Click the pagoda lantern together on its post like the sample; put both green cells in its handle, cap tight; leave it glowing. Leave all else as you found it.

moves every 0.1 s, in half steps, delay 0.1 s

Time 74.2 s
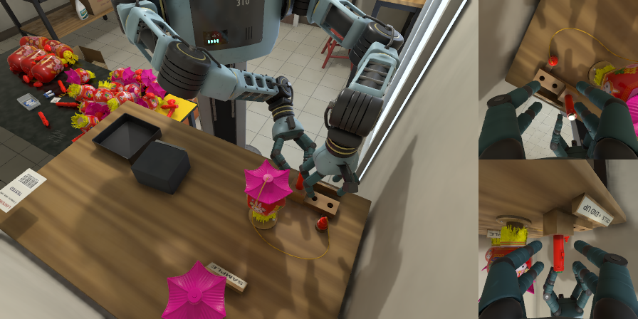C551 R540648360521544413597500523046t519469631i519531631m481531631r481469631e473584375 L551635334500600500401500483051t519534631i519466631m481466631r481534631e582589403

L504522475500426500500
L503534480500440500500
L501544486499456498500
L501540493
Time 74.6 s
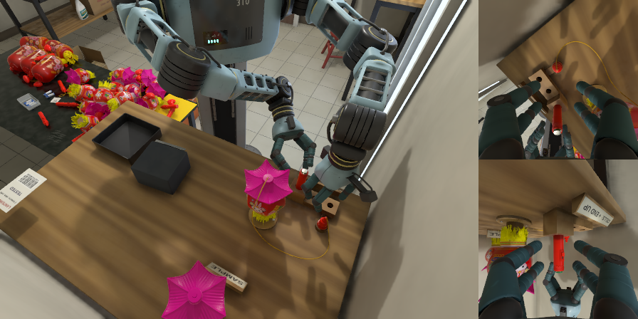C551 R540648360521544413597500523046t519469631i519531631m481531631r481469631e473584375 L552640330500600501413500450051t519534631i519466631m481466631r481534631e579590402

L499524498497488499500
hold
hold
hold
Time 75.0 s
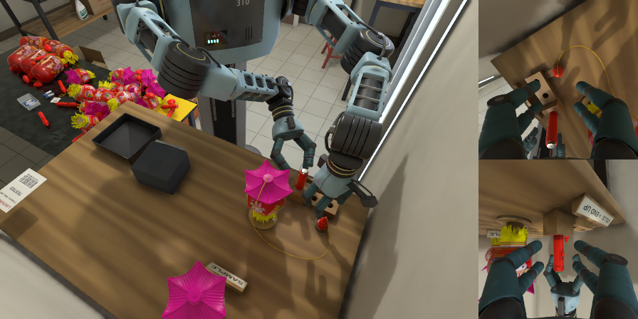C551 R540648360521544413597500523046t519469631i519531631m481531631r481469631e473584374 L552643329500600500416500445051t519534631i519466631m481466631r481534631e578591402

hold
R500502491t500505500i500495500m500495500r500505500 L498518501t500495500i500505500m500505500r500495500
R503506480e491516496 L498538501
R505510472t500505500m500495500r500505500e488524495 L499556503t500495500i500505500m500505500r500495500
R506512469t500505500i500495500m500495500r500505500e488524495 L499564503t500495500i500505500m500505500r500495500
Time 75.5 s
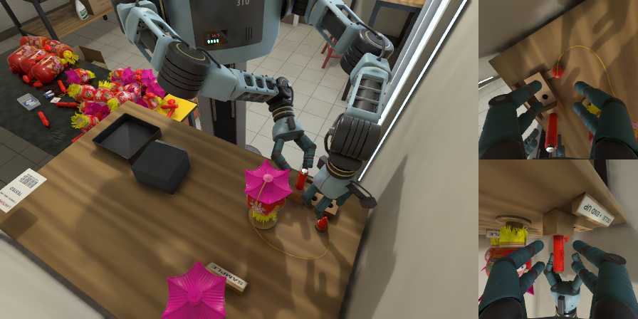C551 R541648358521544413597500523038t519473631i519527631m481527631r481473631e472586374 L552646329500600500416500445044t519530631i519470631m481470631r481530631e578593402

R506512469t500505500i500495500m500495500r500505500e488518495 L499560503t500495500i500505500m500505500r500495500
R507512471t500505500i500495500m500495500r500505500 L499552503t500495500i500505500m500505500r500495500
R504506479t500505500i500495500m500495500r500505500 L499544503t500495500i500505500m500505500r500495500
Rt500505500i500496500m500495500r500505500 L499540503t500496500i500505500m500505500r500495500
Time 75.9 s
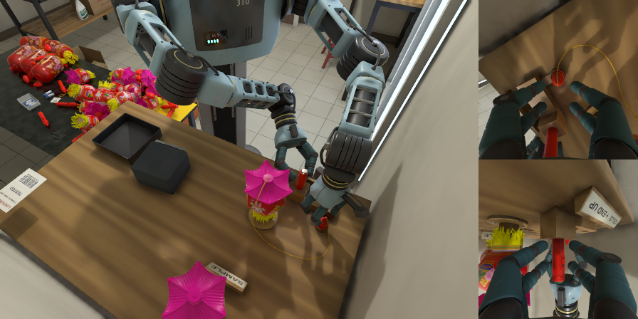C551 R542651353520544412597500523027t519479631i519522631m481522631r481478631e471588374 L553655329500600500416500446032t519524631i519475631m481475631r481525631e577597402

Rt500505500i500496500m500495500r500505500 Lt500496500i500505500m500505500r500495500
R497500499t500505500i500496500m500495500r500505500 L498514501t500496500i500505500m500505500r500495500
Rt500505500i500496500m500495500r500505500 Lt500496500i500505500m500505500r500495500
Rt500505500i500496500m500499500r500500499 Lt500496500i500505500m500505500r500495500
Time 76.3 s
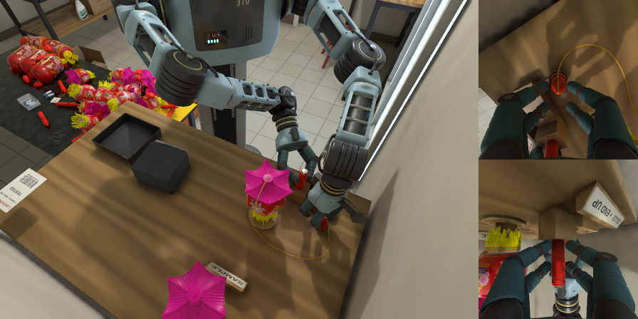C551 R542651352521544413597500523016t519485631i519517631m481517632r481482631e471588374 L553660329500600500416500446022t519519631i519481631m481481631r481519631e576598402

Rt500505500i500496500r500500499 Lt500496500i500505500m500505500r500495500
Rt500505500i500496500m500500499 Lt500501500i500500499m500505500r500495500
Rt500505500i500496500 Lm500505500r500495500
Rt500500499i500496500r500499500 L499498503m500505500r500495500
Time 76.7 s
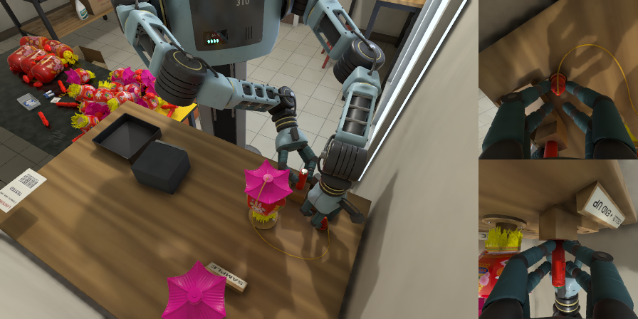C551 R542651352521544413597500523007t519490631i519513631m481518632r481482631e471588374 L553660329500600499416500446019t519518631i519482631m481486631r481513631e576598402

Rt500499499i500496500 L499488503m500505500r500495500
Rt500501499i500501500 L499472503i500499500m500505500r500495500
Rt500512496i500487494m500484494r500515495 L499446503m500505500r500495500
Rt500508498i500494497m500491497r500509498 L498422501t500499500m500501500r500499500
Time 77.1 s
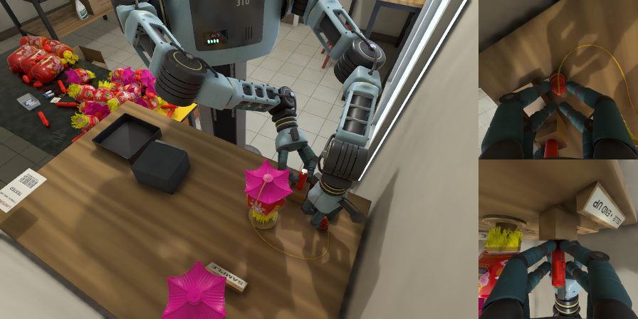C551 R542651352521544413597500523004t519490631i519510631m481518631r481481631e471588374 L553658329500600499416500446021t519519631i519482631m481492631r481508631e577597402

Ri500494498m500491497 L498400501t500486494i500520492m500519489r500480489
Rt500507497i500492497m500490497r500507498 L497388504t500495500i500503501m500503500r500497500
Rt500508497i500491496m500488496r500509497 L493382513t500498501i500502501r500498500
Rt500509496i500490495m500487495r500511496 L488384527501500502500t500501502i500498503
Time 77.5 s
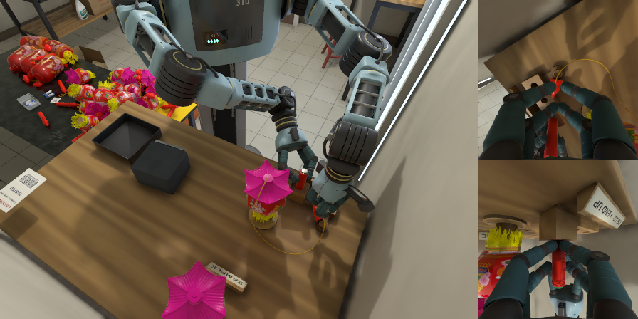C551 R542651352520544413597500523002t519491631i519509630m481517631r481484631e471588374 L552643329500600499416499446005t519511629i519490629m481493631r481506631e579590402

Rt500510496i500489495m500486495 L473404558495500512500t500497501i500502501e550486525
Rt500511495i500487494m500484494r500513495 L461428590488500520500i500503501e579514552
Ri500486493m500483493r500514494 L450456617483500528500t500496500i500504500e596536575
Rt500512494i500485492m500482492r500515493 L448478632483500530500t500495500i500504500e592546584
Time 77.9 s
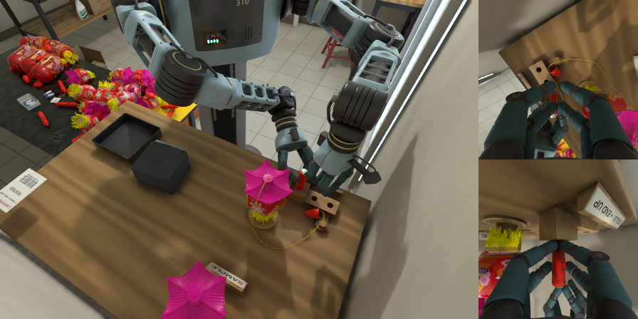C551 R542651352521544413597500523002t519492631i519509630m481517631r481484631e471588374 L548629338494600495416492446003t519509631i519490631m481493632r481507632e589590408

Rt500513494i500484492m500481492r500516493 L449496627484500529500t500495500i500505500
Rt500514493i500483491m500480491r500517492 L453506609487500526500t500497499i500506498m500510496r500491497
Rt500515493i500481490m500479490r500518492 L466508574t500483490i500526484m500529482r500471482
Ri500480489m500477489r500519491 L479506541t500487493i500521489m500523487r500477487
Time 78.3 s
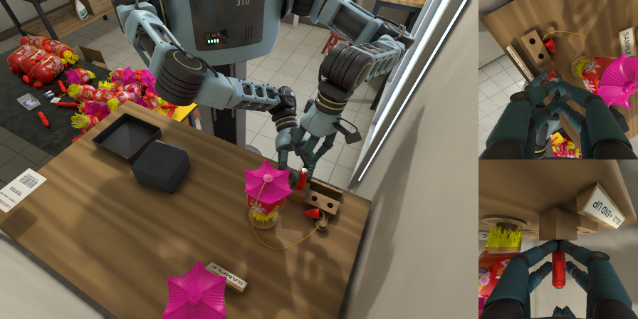C551 R542651352520544413597500523002t519492631i519509630m481516631r481485630e471588373 L540627355480597485419475447000t519506631i519493631m481494632r481506632e600596420

Rt500516492i500479489m500476489r500520491 L490504519t500495498i500510496m500512494r500488494
Rt500517491i500478488m500475488r500521490 Lt500499500i500503499m500505497r500495497
Rt500518491i500477487m500474487r500523489 L497500504501500502500t500500499i500503498m500505497r500495497
Rt500519490i500476486m500473486r500524488 Lt500499499i500503498m500505497r500495497
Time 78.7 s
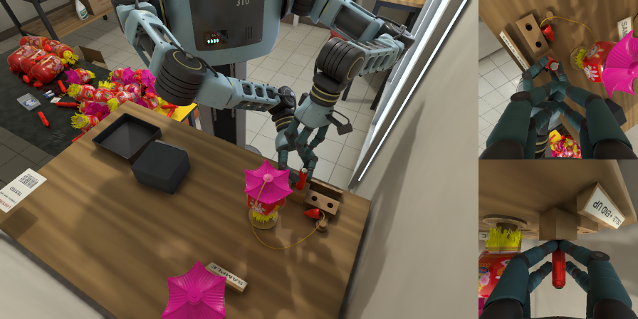C551 R542651352520544413597500523002t519492631i519509630m481516631r481485630e471588373 L539628359477596484419473448000t519506631i519493631m481494632r481506632e601597421

Ri500475485m500472485r500525487
Rt500520489i500474484m500471484
Ri500473483m500470484r500527486
Rt500521488i500472482m500469483r500528485 L498500501m500505497
Rt500522487i500471481m500468482r500529484 L502502492502484499500t500500499i500501499m500502498r500498498
Rt500523487i500470480m500467481r500530483 L506504483505464497500t500506500i500495500m500495499r500505499
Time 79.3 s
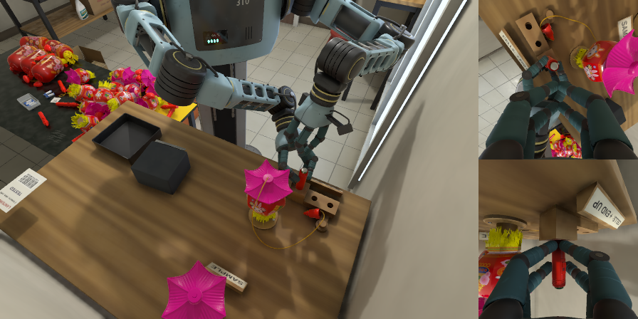C551 R542651352520544413597500523002t519492631i519509630m481516631r481485630e471588373 L539628359477596484420472446000t519507630i519493630m481493631r481506631e601597421

Rt500524486i500469479m500466480r500530482 L512508473508444498500t500509501i500491501m500489500r500511500
Ri500468478m500465479r500531481 L516508466510430497500t500509501i500491501m500489501r500511501
Rt500525485i500467477m500464478r500532480 L518510463511424499500m500493501
Rt500526484i500466476m500464477r500533479 L519510460511420499500t500502500r500503500
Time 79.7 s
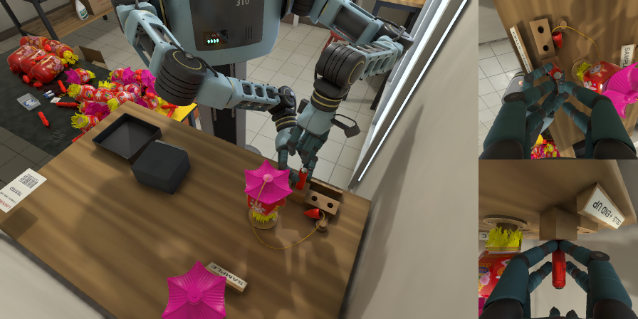C551 R542651352520544413597500523002t519492631i519509630m481516631r481485630e471588373 L541629355483597483438476425014t519516631i519485631m481484631r481516631e599597420

Ri500465475m500463476r500534479 L519510460511420499500i500499500
Rt500527483i500464474m500462475r500535478 L519510460510420501500r500499500
Rt500527482i500464472m500461473r500536476 L519510460510420501500t500499500m500501500
Rt500528481i500463471r500536475 L520510462509420504500
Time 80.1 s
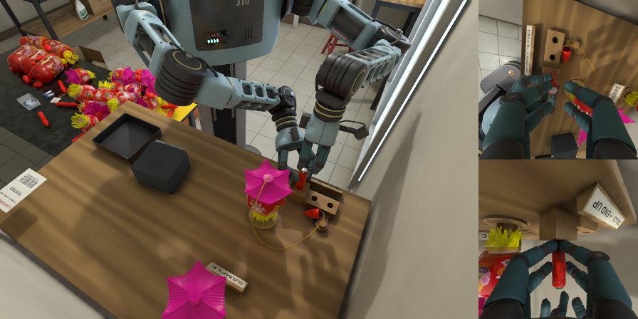C551 R542651352520545413597500523002t519492631i519509630m481516631r481485630e471588373 L545631347490598484480482404017t519516631i519484631m481483631r481517631e595597415

Rt500529481i500462470m500460471r500537474 L520510462509420504500
Ri500461469m500459470r500538473 L520508462508420507500i500501500m500501500r500499500
Rt500530480i500461468m500458469 L519508460508420507500
Rt500530479i500460466m500458468r500539471 L519510460507420508500
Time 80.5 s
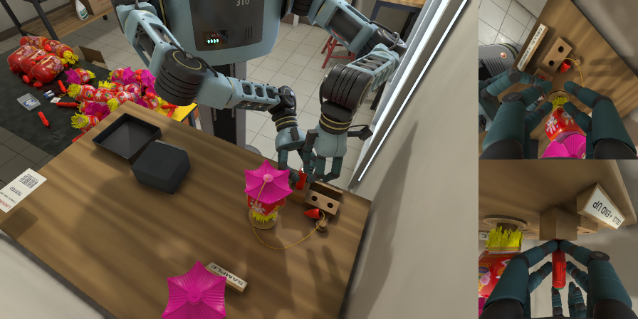C551 R542651352520545413597500523002t519492631i519509630m481516631r481486630e471588373 L548633341494599485523487404015t519516631i519484631m481484631r481516631e592597412

Rt500531478i500459465m500457467r500540470 L520510462507420508500
Ri500459464m500456466r500541469 L522510461505420509500
Rt500532477i500458463m500456465r500541468 L522510461503420510500
Rt500533476i500457462m500455463r500542467 L520510462503420510500
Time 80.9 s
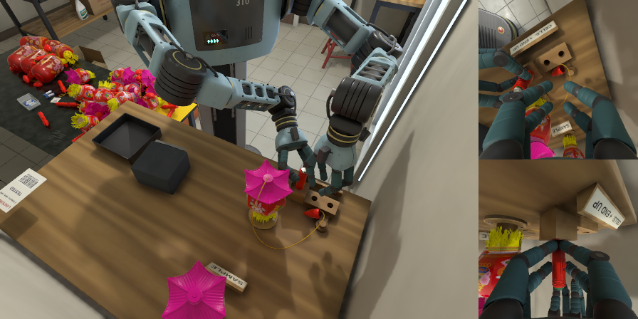C551 R542651352520545413597500523002t519492631i519509630m481515631r481486630e471588373 L552635335495599487562493422015t519516631i519485631m481484631r481516631e588597409

Ri500457461m500455462r500543466 L520512462500420509500
L517512465500420509500
L517518468499424510500
L514524472499430510500
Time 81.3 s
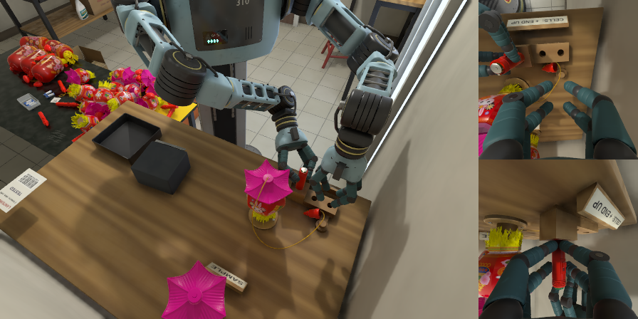C551 R542651352520545413597500523002t519492631i519509630m481515631r481486630e471588373 L555637329496599485589497455015t519516631i519485631m481484631r481516631e585597407

L512540477497450506500
L509554483497470504500
L506564490
L504568495
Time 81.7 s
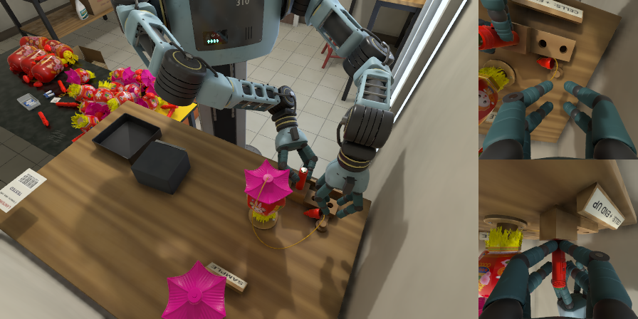C551 R542651352520545413597500523001t519492631i519509630m481515631r481486630e471588373 L557643326496599484597500475015t519516631i519485631m481484631r481516631e583599407

L500554500
hold
hold
L498504501
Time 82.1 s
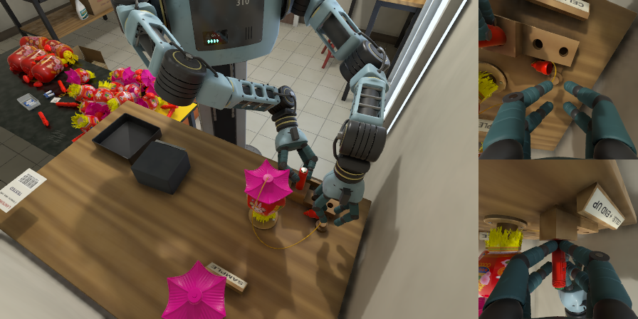C551 R542651352520545413597500523002t519492631i519509630m481515631r481486630e471588373 L557651325496599483597500476015t519516631i519485631m481484631r481516631e583602407

hold
hold
L490502494500514500500t500502500i500498500m500498500r500502500
L483506489500528500500
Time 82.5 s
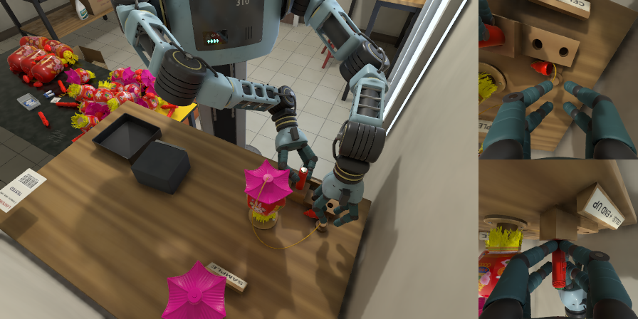C551 R542651352520545413597500523001t519492631i519509630m481515631r481486630e471588373 L557651325496599483597500475015t519516631i519484631m481484631r481516631e582602407

L473510485500538500500
L471512484500544500500
L470514483500546500500
L470512483500546500500
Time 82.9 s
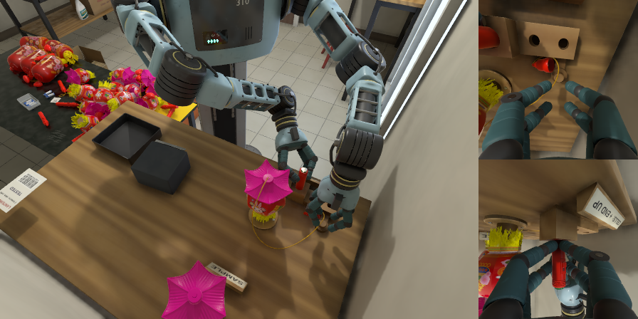C551 R542651352520545413597500523001t519492631i519509630m481515631r481486630e471588373 L553653322492599485589500454019t519518631i519483631m481483631r481518631e578602404

L470512483500546500500
L472514483500544500500
L476518486497540499500
L479522487497534499500
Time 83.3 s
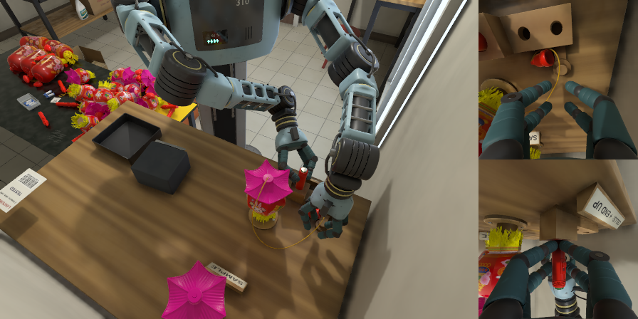C551 R542651352520545413597500523001t519492631i519509630m481515631r481486630e471588373 L549656320489599488575501434019t519518631i519483631m481483631r481518631e572600401

L484526493497524499500
L491532496
L495534498
L496534500
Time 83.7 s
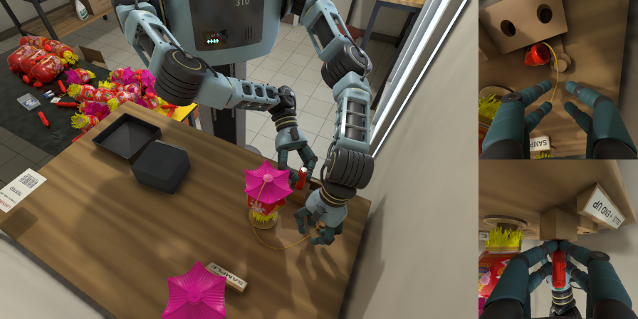C551 R542651352520545413597500523001t519492631i519509630m481515631r481486630e471588373 L547660318488599488568500427019t519518631i519483631m481483631r481518631e568600400

L497524502500500500500
L499514503
hold
hold
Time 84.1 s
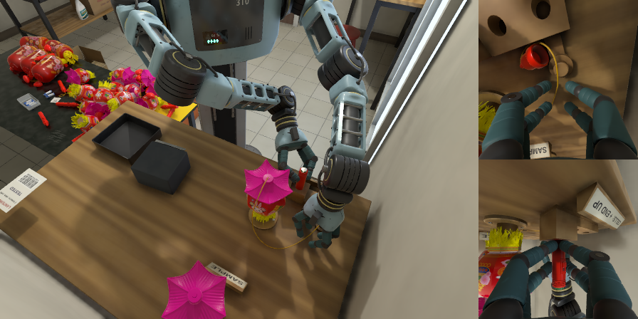C551 R542651352520545413597500523001t519492631i519509630m481515631r481486630e471588373 L547663318488599488568500427019t519518631i519483631m481483631r481518631e566601400

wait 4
L501498502
hold
hold
Ri500457460
hold
hold
Lt500495500i500506500m500506500r500495500
L499500503
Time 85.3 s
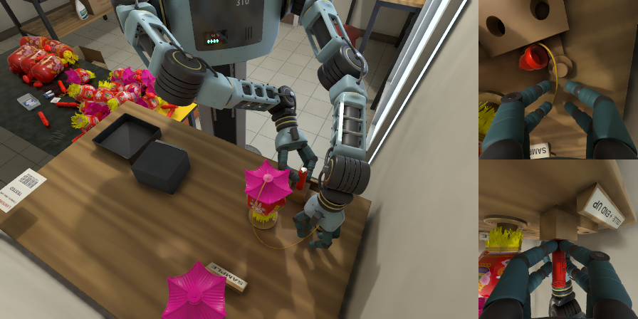C551 R542651352520545413597500523002t519492631i519509630m481515631r481486630e471588373 L547663318488599488568500427019t519517631i519483631m481483631r481517631e566601400

Lt500495500r500495500
Lt500495500i500506500m500506500r500494500
Lt500495500i500506500m500506500r500495500
Lt500495500i500506500m500506500r500494500
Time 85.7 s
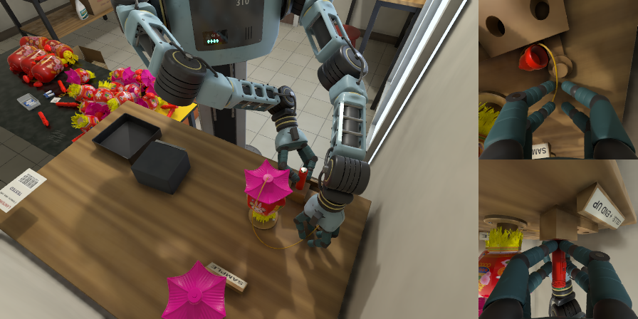C551 R542651352520545413597500523002t519492631i519509630m481515631r481486630e471588373 L547664318488599488568500427005t519511631i519490631m481490631r481511631e566601400

Lt500495500i500505500m500505500r500494500
Lt500495500i500506500m500506500r500494500
Lt500494499i500507499m500506499r500494499
Lt500493499m500506499r500493499
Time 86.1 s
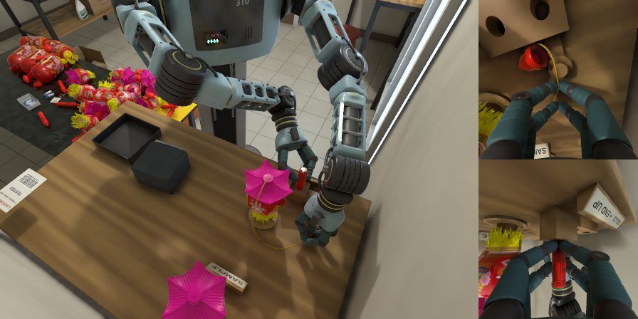C551 R542651352520545413597500523002t519492631i519509630m481515631r481486630e471588373 L547664318488599488568500427000t519506632i519493633m481494633r481507633e566601400

Lt500494497i500509496m500509496r500491496
Lt500489495i500516492m500516492r500484492
Lt500486493i500522489m500521489r500479489
Li500521489
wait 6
L499492503
L501482502500498500500
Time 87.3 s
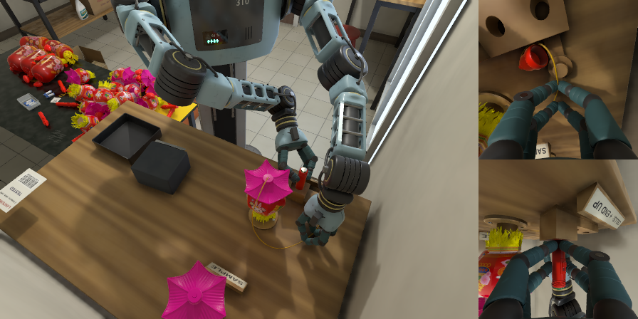C551 R542651352520545413597500523002t519492631i519509630m481515631r481486630e471588373 L547663318488599488568500427000t519505632i519494633m481495632r481505632e566601400

L502472503500494500500
L502466503500492500500
L506458506500488500500
L507452508500484500500
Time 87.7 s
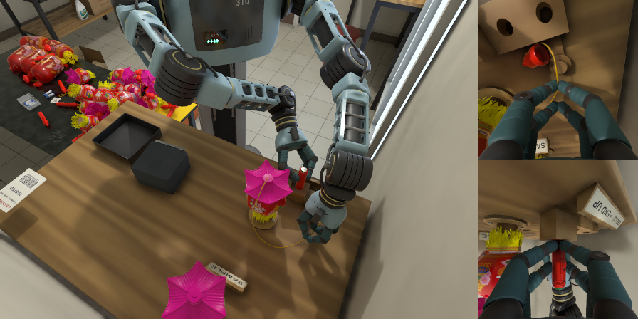C551 R542651352520545413597500523002t519492631i519509630m481515631r481486630e471588373 L547659318488599488571500429000t519505632i519494633m481495632r481505632e569600400

L510446510500480500500
L511444512500478500500
L511442512500476500500
L510442510500476500500
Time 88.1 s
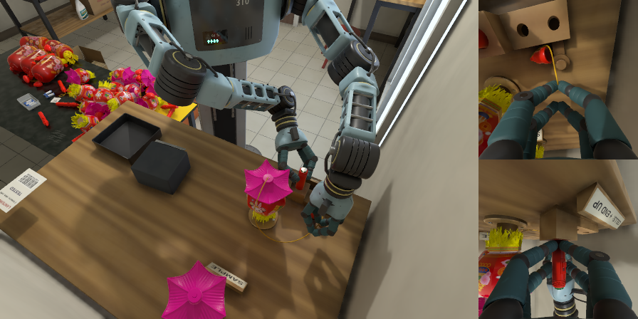C551 R542651352520545413597500523002t519492631i519509630m481515631r481486630e471588373 L549651320490598486578500438000t519505632i519494633m481495632r481505632e574598402

L510442510500476500500
L508444507500478500500
L507448505500482500500
L505452504503488501500
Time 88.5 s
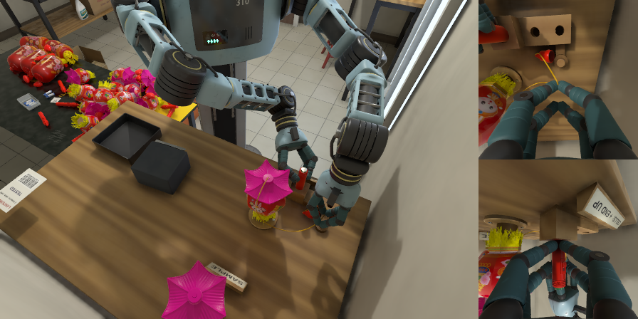C551 R542651352520545413597500523002t519492631i519509630m481515631r481486630e471588373 L551642321491598485585499448000t519505632i519494633m481495632r481505632e577596402

L504456503503492501500
L503456501500492500500
L500458500500492500500
L500456500
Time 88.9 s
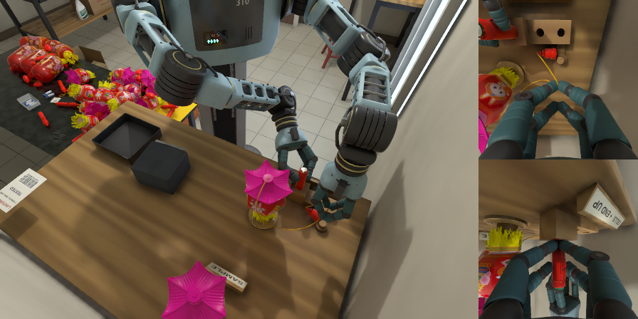C551 R542651352520545413597500523002t519492631i519509630m481515631r481486630e471588373 L551635321492599485588500452000t519505632i519494633m481495632r481505632e577593402

L500458500500494500500
L500458500500494500500
L502458499500492500500
L502456499
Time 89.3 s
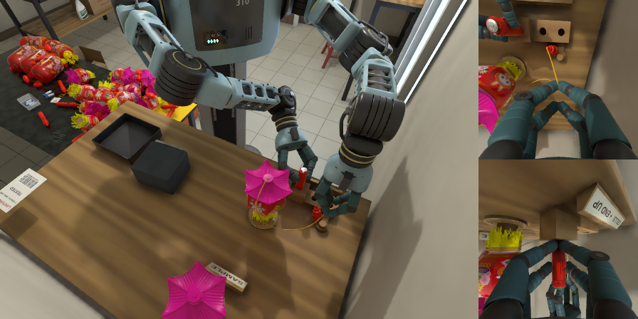C551 R542651352520545413597500523002t519492631i519509630m481515631r481486630e471588373 L552629320492599485589500455000t519505632i519494633m481495632r481505632e577590401

L502458499500494500500
L500456500500492500500
L500464500
hold
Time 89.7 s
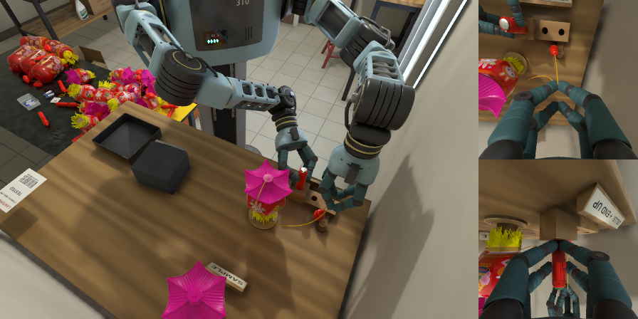C551 R542651352520545413597500523002t519492631i519509630m481515631r481486630e471588373 L552622320493599484591500459000t519505632i519494633m481495632r481505632e576587400

hold
hold
hold
hold
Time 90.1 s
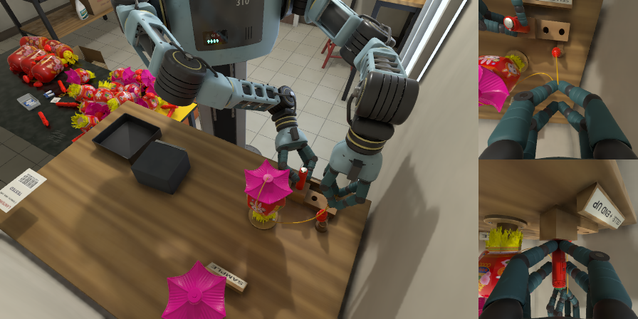C551 R542651352520545413597500523002t519492631i519509630m481515631r481486630e471588373 L552621320493599484591500459000t519505632i519494633m481495632r481505632e576586400

hold
hold
hold
hold
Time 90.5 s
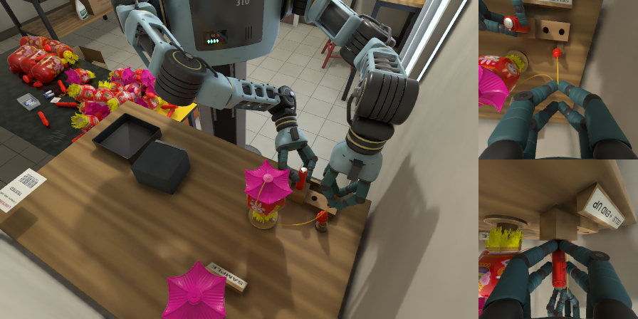C551 R542651352520545413597500523002t519492631i519509630m481515631r481486630e471588373 L552621320493599484591500459000t519505632i519494633m481495632r481505632e576586400

hold
hold
hold
Ri500456459m500454461r500542467
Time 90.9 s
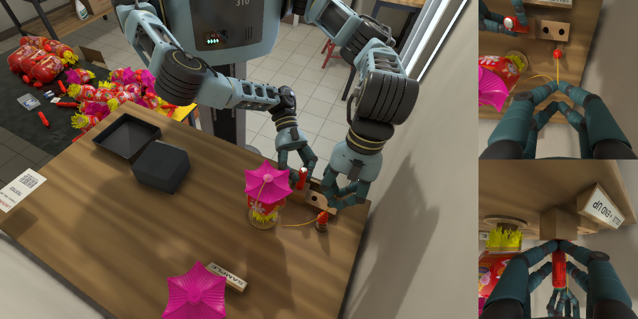C551 R542651352520545413597500523002t519492631i519509630m481515631r481486630e471588373 L552621320493599484591500459000t519505632i519494633m481495632r481505632e576586400

hold
hold
hold
hold
